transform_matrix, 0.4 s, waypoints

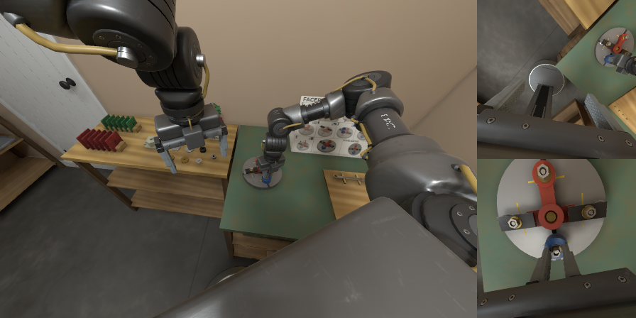R 461 -326 66, 0 0 -100, -9 -100 0, 21. L 384 -45 389, 0 0 -100, 0 -100 0, 110. Base. Camera 121 -31 673, 60 -26 -76, -40 -92 0
right matrix: 0.996 -0.087 0.001 0.461 -0.087 -0.996 0.000 -0.326 0.001 0.000 -1.000 0.066; gripper: 0.021
left matrix: 1.000 0.000 -0.001 0.384 0.000 -1.000 -0.001 -0.045 -0.001 0.001 -1.000 0.389; gripper: 0.110
base: 0.000 0.000 0.000

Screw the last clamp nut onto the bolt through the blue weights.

right matrix: 0.648 0.762 0.000 0.461 0.762 -0.648 0.005 -0.326 0.004 -0.003 -1.000 0.067
left matrix: 1.000 0.000 0.000 0.384 0.000 -1.000 0.000 -0.045 0.000 0.000 -1.000 0.389
